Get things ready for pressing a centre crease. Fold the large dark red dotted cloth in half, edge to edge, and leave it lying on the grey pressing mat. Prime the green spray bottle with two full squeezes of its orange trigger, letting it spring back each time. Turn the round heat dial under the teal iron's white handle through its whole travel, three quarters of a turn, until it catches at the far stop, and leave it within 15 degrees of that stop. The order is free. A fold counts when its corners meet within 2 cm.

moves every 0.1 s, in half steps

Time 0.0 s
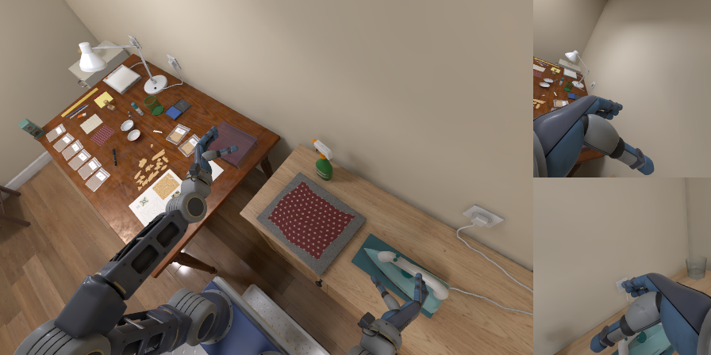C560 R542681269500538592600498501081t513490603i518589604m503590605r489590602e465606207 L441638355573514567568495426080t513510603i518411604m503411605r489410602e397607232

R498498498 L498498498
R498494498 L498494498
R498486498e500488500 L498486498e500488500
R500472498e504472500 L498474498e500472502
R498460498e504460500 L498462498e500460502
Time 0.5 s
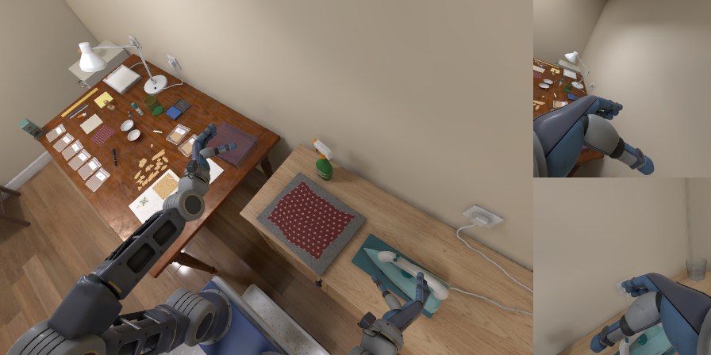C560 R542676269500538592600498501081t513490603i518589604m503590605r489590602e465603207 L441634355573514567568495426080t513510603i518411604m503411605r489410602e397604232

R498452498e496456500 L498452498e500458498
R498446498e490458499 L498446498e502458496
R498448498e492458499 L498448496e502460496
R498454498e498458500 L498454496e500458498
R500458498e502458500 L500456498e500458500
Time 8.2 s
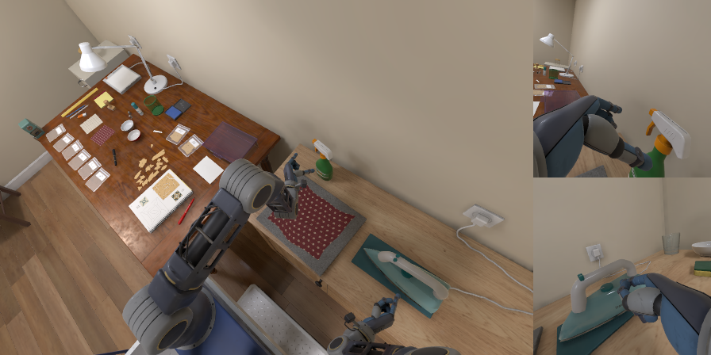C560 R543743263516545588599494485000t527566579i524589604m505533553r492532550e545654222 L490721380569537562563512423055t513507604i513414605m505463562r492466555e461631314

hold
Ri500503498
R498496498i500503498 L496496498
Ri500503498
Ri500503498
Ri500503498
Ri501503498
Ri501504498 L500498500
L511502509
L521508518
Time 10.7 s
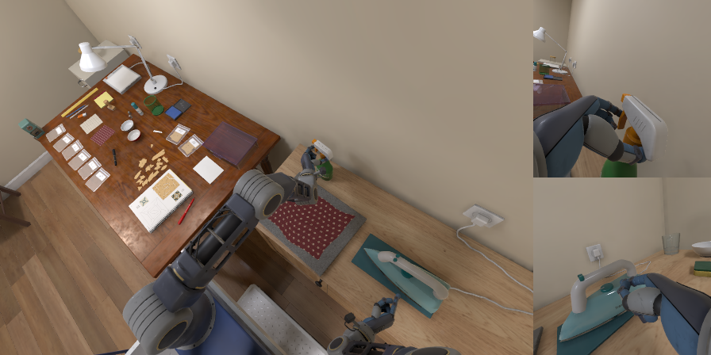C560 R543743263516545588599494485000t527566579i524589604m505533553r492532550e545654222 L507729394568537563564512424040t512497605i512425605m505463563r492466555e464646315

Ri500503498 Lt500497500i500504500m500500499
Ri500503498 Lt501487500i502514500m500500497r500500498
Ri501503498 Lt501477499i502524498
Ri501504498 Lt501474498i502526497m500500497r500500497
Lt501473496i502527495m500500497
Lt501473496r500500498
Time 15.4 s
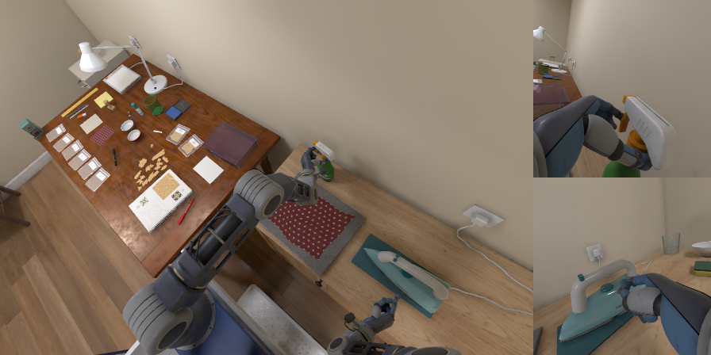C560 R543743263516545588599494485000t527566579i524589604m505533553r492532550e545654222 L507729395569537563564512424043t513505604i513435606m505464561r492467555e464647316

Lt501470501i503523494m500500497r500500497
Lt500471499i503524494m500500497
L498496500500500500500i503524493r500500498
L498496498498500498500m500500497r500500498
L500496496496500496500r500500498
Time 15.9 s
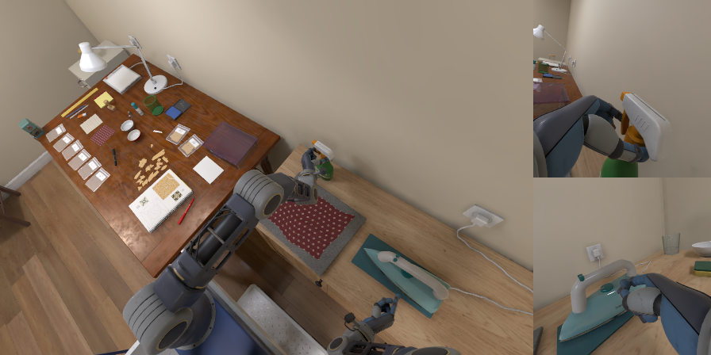C560 R543743263516545588599494485000t527566579i524589604m505533553r492532550e545654222 L507730394569537562564510423034t513498605i512438605m505464557r492467551e463647316

L500498496491500493500
L500502496489500491500m500500498r500500498
L500504496487500491500
L502504494487500489500
L502504494487500489500t504477498m500499499r500499499
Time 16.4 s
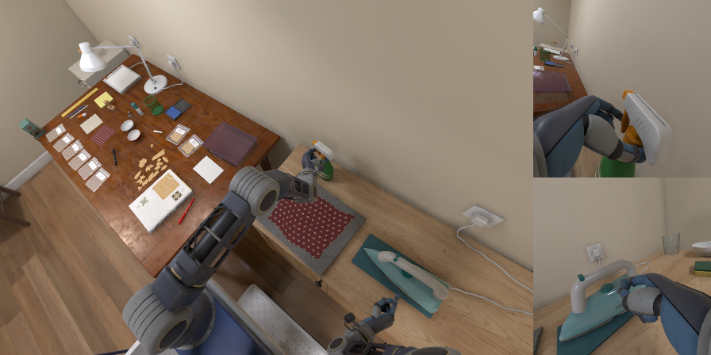C560 R543743263516545588599494485000t527566579i524589604m505533553r492532550e545654222 L507730394572537559564497423033t511497605i513438605m505464554r492467549e461645317

L502502496487500491500
L500500496491500493500
hold
L498498498m500499499r500499499
hold
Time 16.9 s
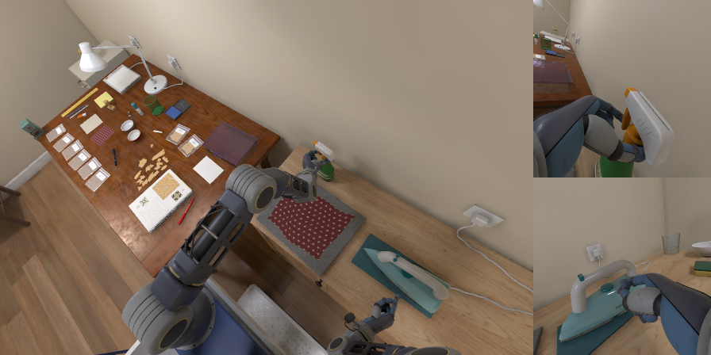C560 R543743263516545588599494485000t527566579i524589604m505533553r492532550e545654222 L508731393574537556564489424032t511496605i513440605m505462553r492465548e460644318

hold
Lt502488500i501510498
L498496498502500502500t500499500i500499500m500501501r500501501
L500496498504500504500t500502500i500498500
L500496498506500506500t500502501i500498500
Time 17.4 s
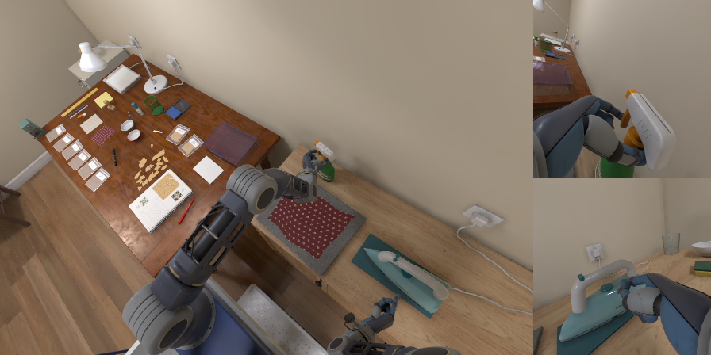C560 R543743263516545588599494485000t527566579i524589604m505533553r492532550e545654222 L508731393573537557564492424041t510501604i513434605m505463553r492465548e460644318

L500496496509500507500t502507500i500489500m500500502r500500502
L500494496511500509500t502508498i500478498m500500505r500500504
L500494498513500509500t502508498i501476497r500501505
L498494498513500509500t501503499i500487498m500500505r500501505
L498494498511498509500i500498500m500500504
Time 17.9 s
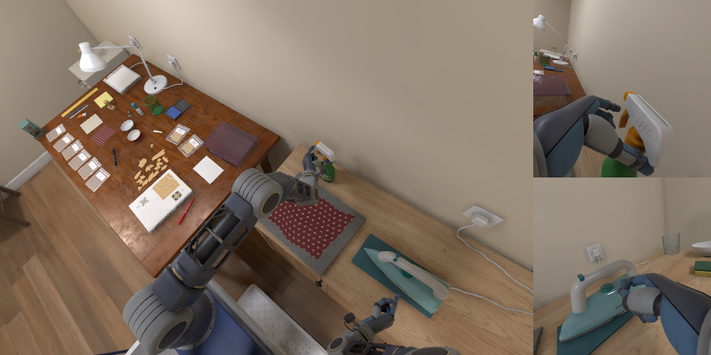C560 R543743263516545588599494485000t527566579i524589604m505533553r492532550e545654222 L508730393570537561564505423062t513511603i513409603m505463558r492467553e463646316

L500494498509498507500t500498501i500503501m500501504r500500502
L500496498506500506500
hold
L498498498
L498496496
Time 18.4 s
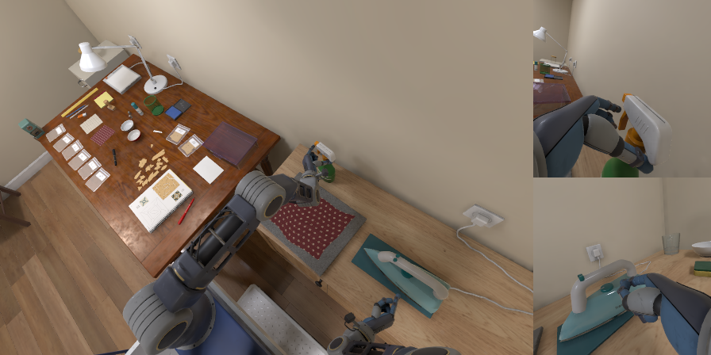C560 R543743263516545588599494485000t527566579i524589604m505533553r492532550e545654222 L508730393568537563564511424058t512509604i513412604m505464562r492467555e465647315

L487492487
L476486478
L466480468
L459476463
L453478461498502502500
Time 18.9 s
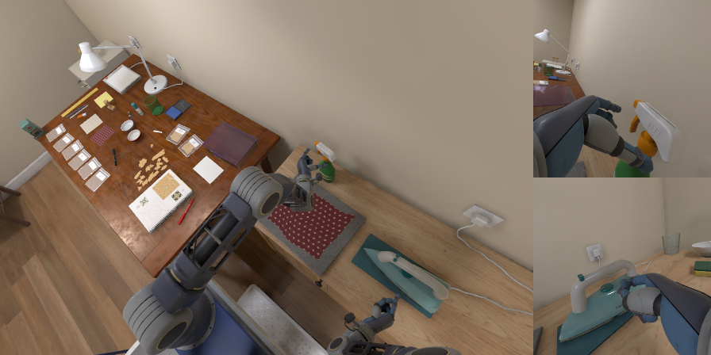C560 R543743263516545588599494485000t527566579i524589604m505533553r492532550e545654222 L502726386568537563564511424058t512509604i513412604m505464562r492467555e464639314

L447482460496506504500
L439488460490514507500
L435496465485520511500
L434500469483522513500
L438502468483522513500
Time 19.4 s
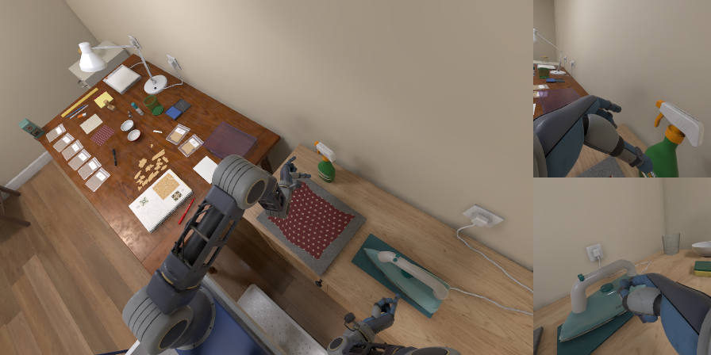C560 R543743263516545588599494485000t527566579i524589604m505533553r492532550e545654222 L486724376572549549552508415058t512509604i513412604m505464562r492467555e456627316

L440504470483522511500
L442504474485522511500
L452502479487518509500
L467500486490512507500
L483498491
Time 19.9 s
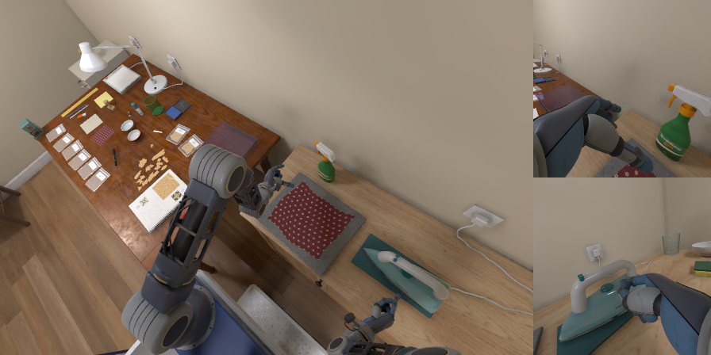C560 R543743263516545588599494485000t527566579i524589604m505533553r492532550e545654222 L472726370574561529537500407058t512509604i513412604m505464562r492467555e446620319

hold
hold
L500498500500500500500
R500498500
R507506514
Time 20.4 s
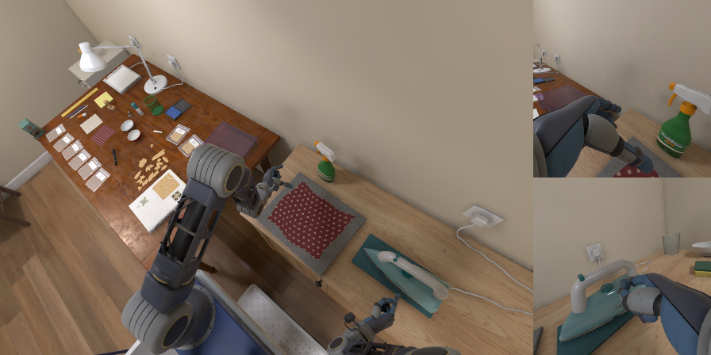C560 R543743263516545588599494485000t527566579i524589604m505533553r492532550e545654222 L472726369574561529536500407058t512509604i513412604m505464562r492467555e446619320

R514514531
R521520547
R524524554
R524522550
R521518543
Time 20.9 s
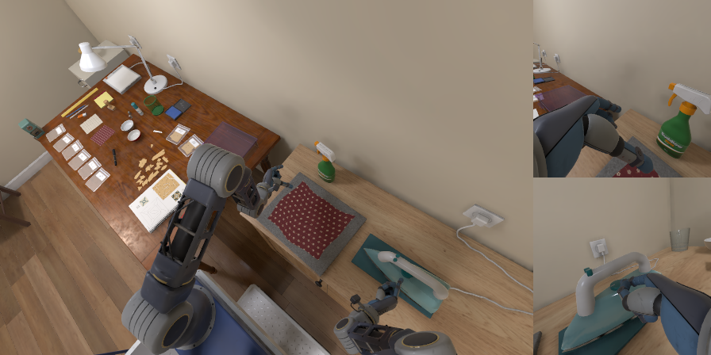C560 R550749276516545588599494485000t527566579i524589604m505533553r492532550e544657228 L472726369574561529536500407058t512509604i513412604m505464562r492467555e446619319

R516514533
R512512523
R507512512
R500514504
R498516500
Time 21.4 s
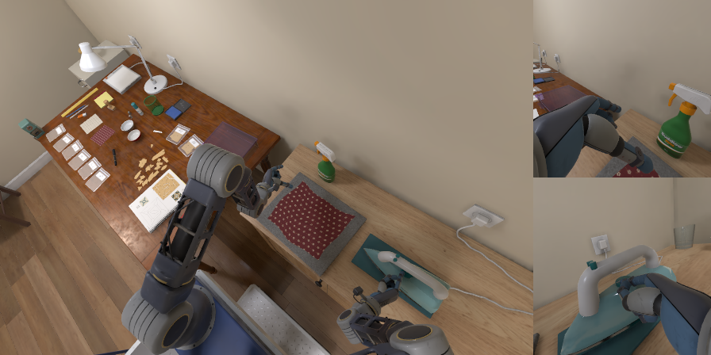C560 R552753281517545588599494485000t527566579i525590604m505533553r492532550e543660231 L472726369574561529536500407058t512509604i513412604m505464562r492467555e446619320

R496516498i500503498
R494518498498500500500i498503498
R494518500i496502498
R492514503i494502498
R492510507i492500499
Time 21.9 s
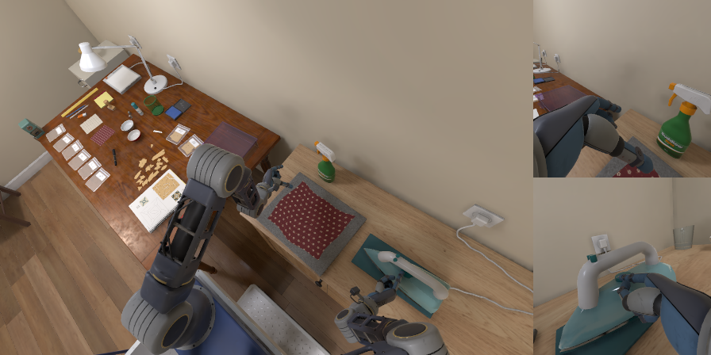C560 R551756281518545588598491484000t527566579i532595601m505533553r492532550e542664232 L472726369574561529536500407058t512509604i513412604m505464562r492467555e446620320

R497506510i490496499
R499504510i489497499
R501504510 L498498498
R501506510i489496501
R503506510i489495502
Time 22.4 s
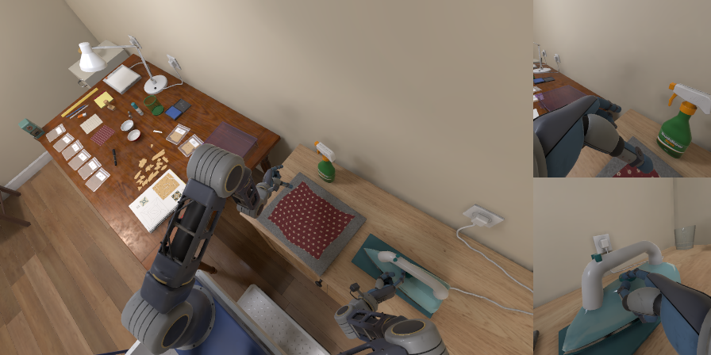C560 R551756284518544588598491484000t527566579i530598596m505533553r492532550e542664233 L472726369574561529536500407058t512509604i513412604m505464562r492467555e446620320

R505506510i488494503
Ri488493504
R500506500i487492505
Ri486492505
Ri486491505
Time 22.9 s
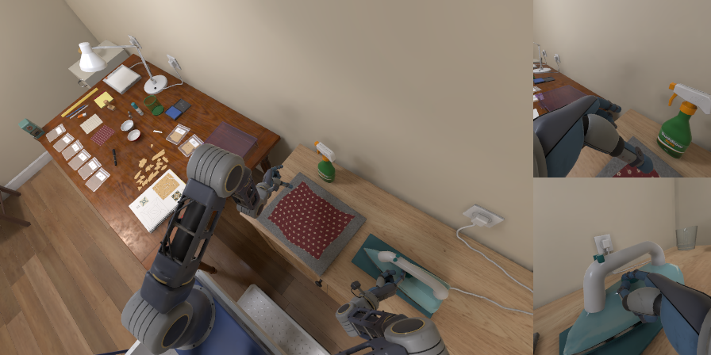C560 R552755285518544588598490484000t527566579i529597598m505533553r492532550e541664233 L472726369574561529536500407058t512509604i513412604m505464562r492467555e446620320

Ri486491505
R498508500i486490504
R502510504i486490504
R506510506i485490504
R506510504i485489504
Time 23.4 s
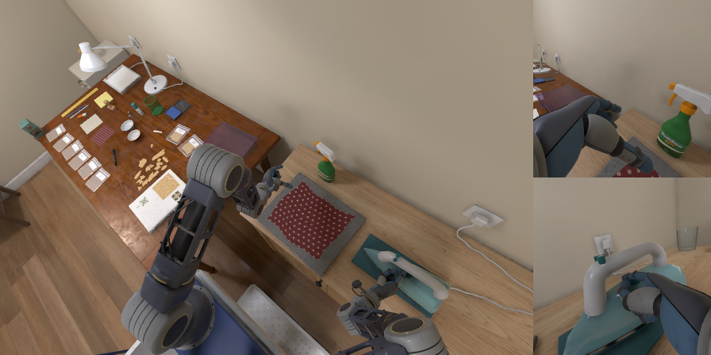C560 R554755286519544588598490484000t527566579i528597599m505533553r492532550e541664234 L472726369574561529536500407058t512509604i513412604m505464562r492467555e446620320

R508512501
R510512499i484487505
R510512497
R508512495499498510500i484485505
R508512493i484484505
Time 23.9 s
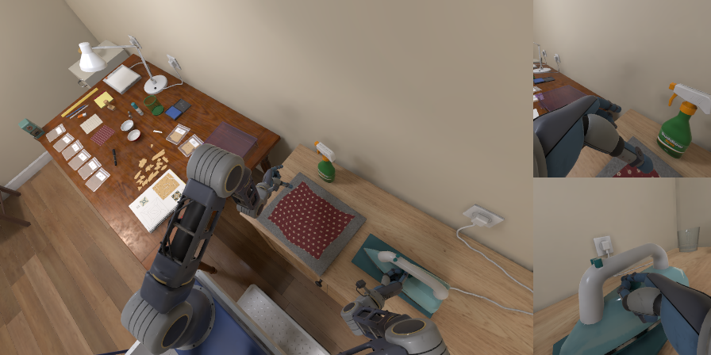C560 R557755286519544588598489484000t527566579i527594601m505533553r492532550e542663233 L472726369574561529536500407058t512509604i513412604m505464562r492467555e446620320

R508514493i484485504
R505516492
R503516490i483487503
R503516490i483487503m500501501
hold
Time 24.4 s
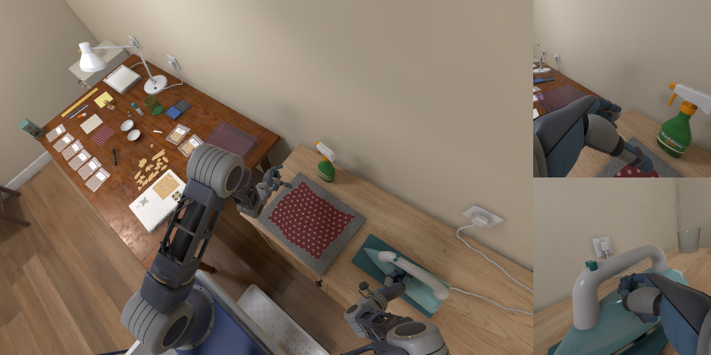C560 R559754285519544588598489485000t527566579i526592603m505533553r492532550e542662232 L472726369574561529536500407058t512509604i513412604m505464562r492467555e446620320

R499518492i483487502
Ri483486502
Ri482487502
R495518492
R495518488i482487501
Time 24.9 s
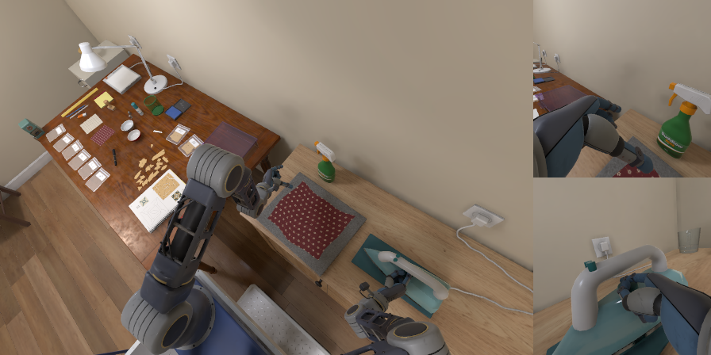C560 R559754285518544588598488485000t527566579i526591603m505534553r492532550e542662232 L472726369574561529536500407058t512509604i513412604m505464562r492467555e446620320

R495516484i481487501
R495516482i481487501
R493516482
R491516485
R489516485
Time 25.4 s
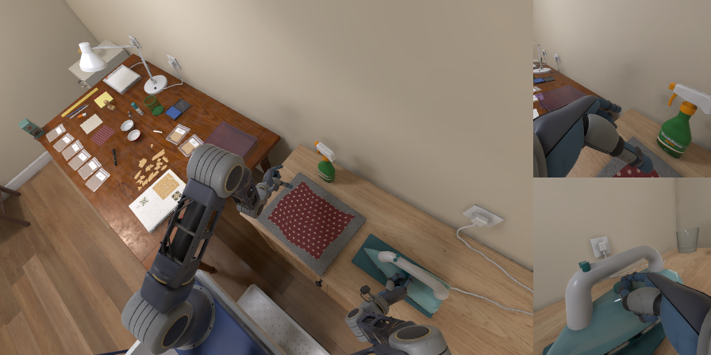C560 R559755282518544588598489485000t527566579i527594601m505534554r492532550e543662230 L472726369574561529536500407058t512509604i513412604m505464562r492467555e446620320

R487516485
R487516485
R485516485
R483516485
R483516485
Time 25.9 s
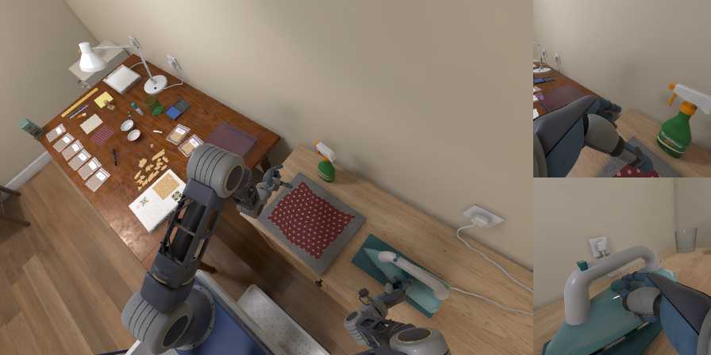C560 R558755280518544588598489485000t527566579i526596600m505534554r492532550e543662229 L472726369574561529536500407058t512509604i513412604m505464562r492467555e446620320

R483516487i481480504
hold
Ri481479505
hold
Ri481480504
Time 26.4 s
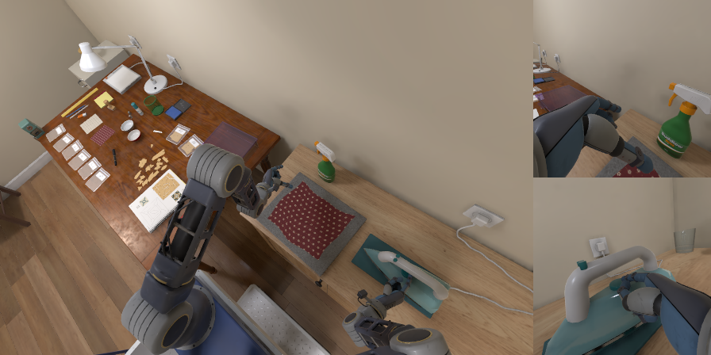C560 R557755279518544588598489485000t527566579i526595601m505534554r492532550e543663229 L472726369574561529536500407058t512509604i513412604m505464562r492467555e446620320

R490516495i481479504
R485516493e498504504
R481516491i482478504
R479516491
R479516493
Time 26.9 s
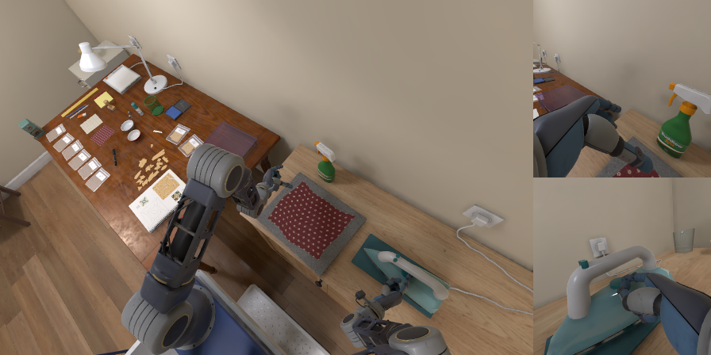C560 R555755279518544588598489485000t527566579i526595601m505534554r492532550e543663230 L472726369574561529536500407058t512509604i513412604m505464562r492467555e446620320

R478516496i482477504
R480516497
R484516497i482476504
hold
Ri482476504
Ri482475504
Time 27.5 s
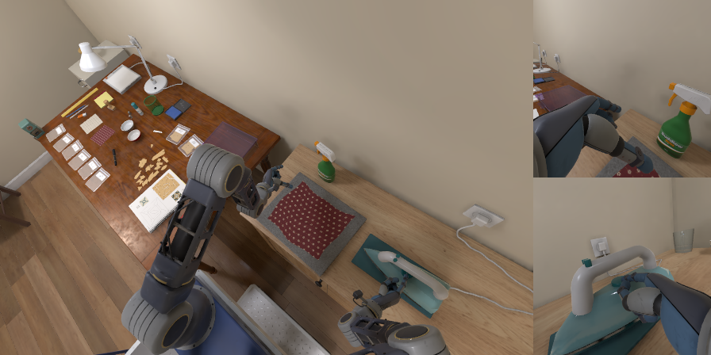C560 R553755279519544588598489485000t527566579i526594601m505534554r492532550e542663231 L472726369574561529536500407058t512509604i513412604m505464562r492467555e446620320

R488512495
R487500493
R485486487i483475504
R480474473i486476503
R473464466i494489501
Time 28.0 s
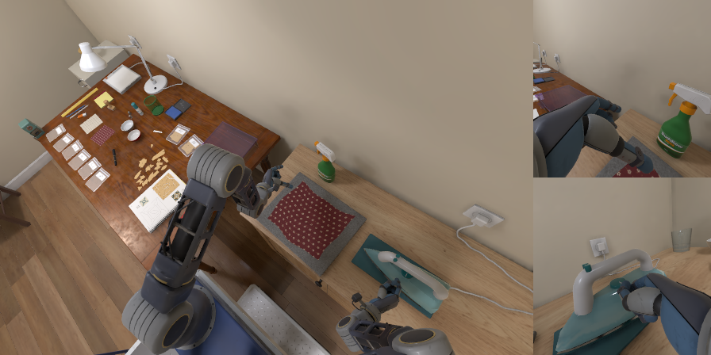C560 R550750275517545588599492485000t527566579i510571605m505534554r492532550e543659229 L472726369574561529536500407058t512509604i513412604m505464562r492467555e446620320

R462450469500500504500i507512499
R443452486498498502500i510518498
R431460521496496502500i510513498
R423466550494496502500i506509498
R422466560494496502500i505506498
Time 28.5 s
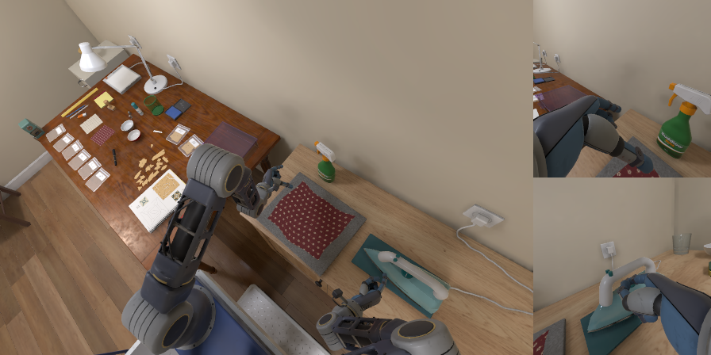C560 R534739280514549586599494488000t527566579i521589603m505534554r492532550e542652233 L472726369574561529536500407058t512509604i513412604m505464562r492467555e446619320

R424464562494494502500
R431460565492494503500
R437454569490492503500
R443448570486490505500
R451446570486490505500
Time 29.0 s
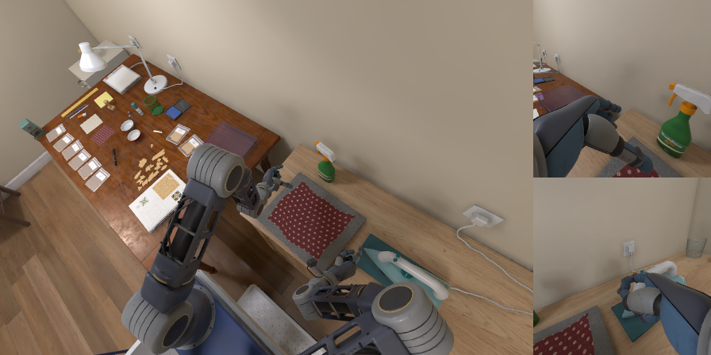C560 R516727298506557582600497495000t527566579i524592602m505534554r492532550e535641247 L472726369574561529536500407058t512509604i513412604m505464562r492467555e446619320

R459446565486490505500
R466452557488490505500
R475462540492494503500
R484476525494496500500
R493488511
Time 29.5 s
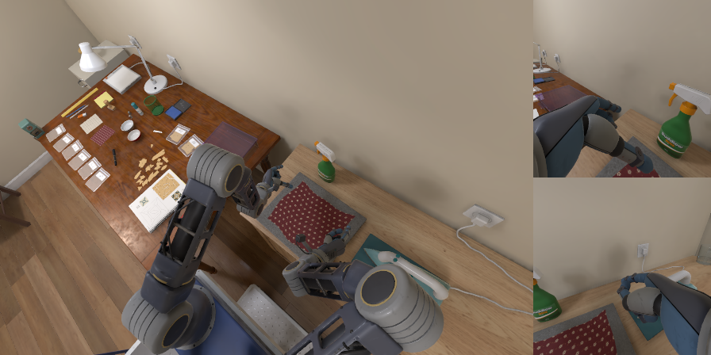C560 R509718310499564576600499502000t527566579i524592602m505534554r492532550e527626252 L472726369574561529536500407058t512509604i513412604m505464562r492467555e446620320

R496496502
hold
hold
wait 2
R500500496
hold
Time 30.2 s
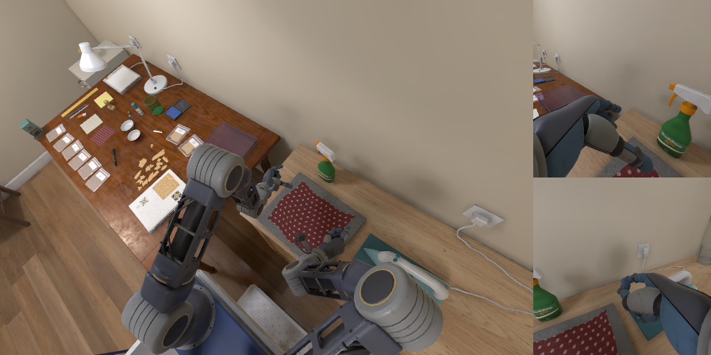C560 R509718310499564576600499502000t527566579i524592602m505534554r492532550e527625252 L472726369574561529536500407058t512509604i513412604m505464562r492467555e446620320

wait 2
Lm500500501r500500501
Li502500500m499499513r500501507
Lt500501500i503499500m498484532r499495528
Lt500502499i504499500m498458540r498475544
Lm499450530r498453540
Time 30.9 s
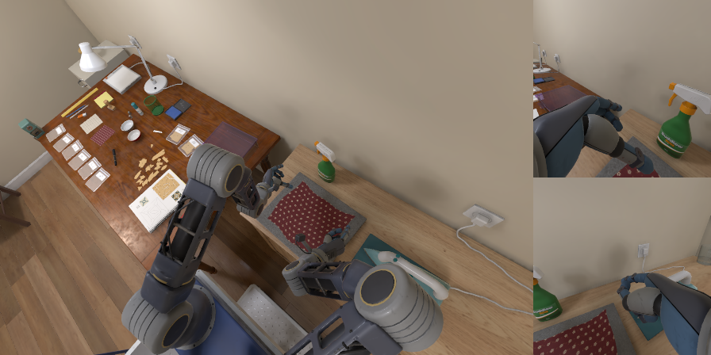C560 R509718310499564577600499502000t527566579i524592602m505534554r492532550e527625252 L472726369574561529536500407071t512510603i516411604m503441600r491457591e446620320

Li502499500m500466513r499448521
Lm500482501r499464504
Lm500491499
Lr500493499
hold
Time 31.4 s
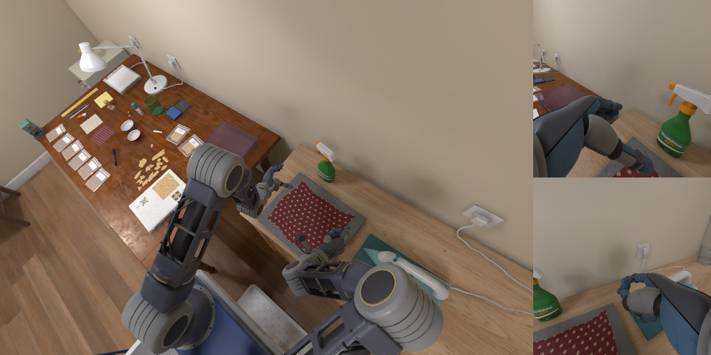C560 R509718310499564577600499502000t527566579i524592602m505534554r492532550e527625252 L472726369574561529536500407080t513510603i518410604m503411605r490411602e446620320

Rt500496505m500499502
Rt498480518i497499501m500498515r500497509
Rt492449527i495498502m499519543r499505535
Rt490437521i494497502m499545548r498534552
Rt488444508m499555535r498557543
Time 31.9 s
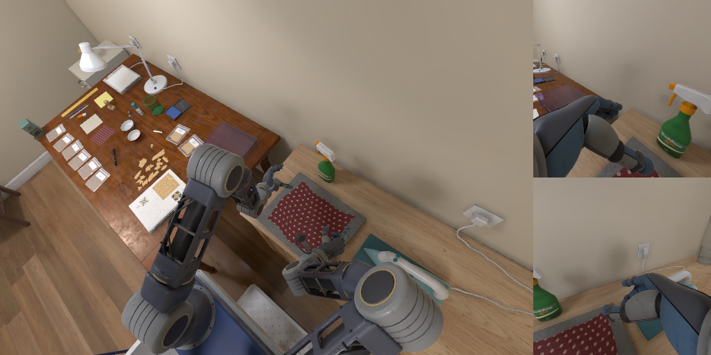C560 R509718310499564577600499502045t520516607i519591604m504557601r491544594e527625252 L472726369574561529536500407080t512510603i518410604m503410605r490409602e446620320

Rt490463498m499542512r499550521
Rm500521500
Rm500508499r500514498
hold
hold
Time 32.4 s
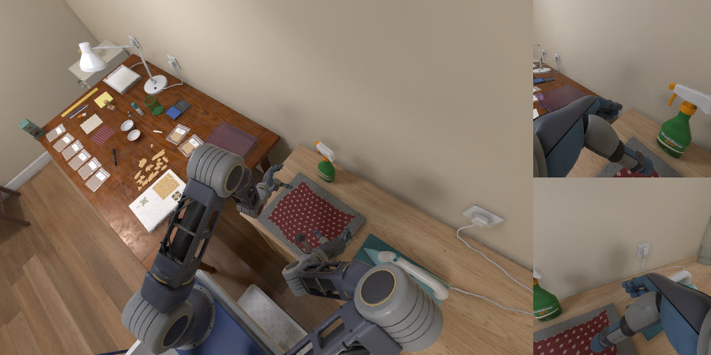C560 R509718310499564577600499502081t512490603i517589604m503589605r490589603e527625252 L472726369574561529536500407080t512510603i518410604m503410605r490409602e446620320

hold
R502506504494494498500t500507501i500496501m500495500r500496500 L500504500501508508500t500493501i500505501m500505500r500505500
R507514510488488495500t500516501i500488501m500488500r500488500 L502510500503518516500t500483501i500512501m500513500r500512500e514506495
R509518515483484491500i500487501m500488500 L504514500505524520500t500483501i500513501
R511520517479482491500t500512500i500488500m500488500r500489500 L506514498504526524500t500486500i500512500m500513500r500511500
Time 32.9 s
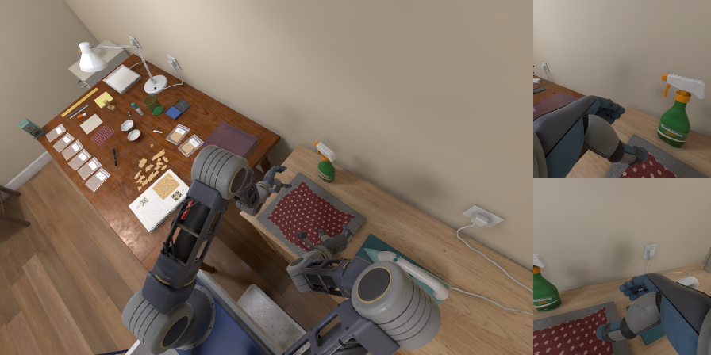C560 R511722313495572569599496511061t513504605i517577605m503578605r490579602e525624253 L472729369569569520523506403060t513495604i518423605m503422605r490420602e448621319

R511522517479482491500t500512500i500489500m500488500r500489500 L506514500504526524500t500487500i500512500m500512500r500511500
R509522517479482489500t500514500i500489500m500488500r500489500 L504514500506526524500t500487500i500512500m500512500r500511500
R509522519479480489500t500507500i500488500m500488500r499489500 L504516498506526524500t500494500i500512500m500512500r500511500
R511522519479480491500t500505500i500493500m500493500r499489500 L506516498504528524500t500496500i500505500m500505500r500511500
R511522519479482491500t500503500i500495500m500495500r500495500 L508516497504528524500t500498500i500505500m500505500r500505500
